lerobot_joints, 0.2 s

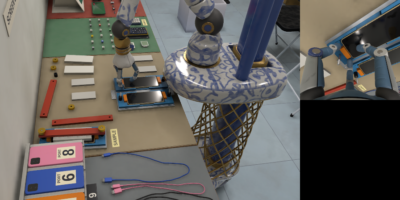R joints 25 35 23 129 -31 26 -96, 389 -23 38, -8 1 -100, -50 86 4, 48, tips 0 -35 146, 23 13 145, -30 17 147. Torso joints 580. Base. Camera 545 1066 892, -19 -73 -66, -98 19 7
{"j1.pos": 24.6, "j2.pos": 35.1, "j3.pos": 23.3, "j4.pos": 129.0, "j5.pos": -31.3, "j6.pos": 26.1, "j7.pos": -95.7, "grip.pos": 34, "thumb_x.pos": 0.0, "thumb_y.pos": -34.5, "thumb_z.pos": 146.5, "index_x.pos": 23.4, "index_y.pos": 13.3, "index_z.pos": 144.5, "middle_x.pos": -29.8, "middle_y.pos": 16.6, "middle_z.pos": 146.5, "t1.pos": 580.4, "forward.pos": 0.0, "left.pos": 0.0, "turn_left.pos": 0.0}

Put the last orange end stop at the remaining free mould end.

{"j1.pos": 26.7, "j2.pos": 34.3, "j3.pos": 25.3, "j4.pos": 126.9, "j5.pos": -29.5, "j6.pos": 29.3, "j7.pos": -97.8, "grip.pos": 35, "thumb_x.pos": 0.0, "thumb_y.pos": -33.1, "thumb_z.pos": 146.4, "index_x.pos": 26.9, "index_y.pos": 15.8, "index_z.pos": 145.5, "middle_x.pos": -29.3, "middle_y.pos": 17.1, "middle_z.pos": 146.5, "t1.pos": 580.4, "forward.pos": 0.2, "left.pos": 0.2, "turn_left.pos": 0.0}
